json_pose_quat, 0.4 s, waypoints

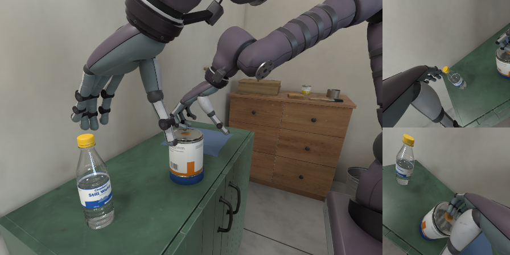R 548 -56 160, -7 -1 -100, 99 8 -7, 110, tips 11 -42 127, 22 80 119, 4 86 127, -13 78 121, -31 68 103. L 518 212 261, 0 0 -100, -100 0 0, 114, tips 15 19 139, 22 -128 134, 4 -131 139, -14 -129 132, -32 -120 113. Camera 307 434 373, 44 -83 -34, -88 -47 0
{"right": {"position": [0.548, -0.056, 0.160], "rotation": [0.021, -0.677, -0.735, 0.026], "gripper": 0.110, "thumb": [0.011, -0.042, 0.127], "index": [0.022, 0.080, 0.119], "middle": [0.004, 0.086, 0.127], "ring": [-0.013, 0.078, 0.121], "little": [-0.031, 0.068, 0.103]}, "left": {"position": [0.518, 0.212, 0.261], "rotation": [0.002, 0.706, -0.708, 0.000], "gripper": 0.114, "thumb": [0.015, 0.019, 0.139], "index": [0.022, -0.128, 0.134], "middle": [0.004, -0.131, 0.139], "ring": [-0.014, -0.129, 0.132], "little": [-0.032, -0.120, 0.113]}}

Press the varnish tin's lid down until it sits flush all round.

{"right": {"position": [0.542, -0.055, 0.159], "rotation": [0.026, -0.676, -0.736, 0.030], "index": [0.022, 0.079, 0.119], "middle": [0.004, 0.087, 0.127], "ring": [-0.013, 0.078, 0.120], "little": [-0.031, 0.068, 0.104]}, "left": {"position": [0.519, 0.212, 0.261], "index": [0.023, -0.129, 0.134], "middle": [0.004, -0.132, 0.139], "ring": [-0.015, -0.129, 0.132], "little": [-0.032, -0.121, 0.112]}}
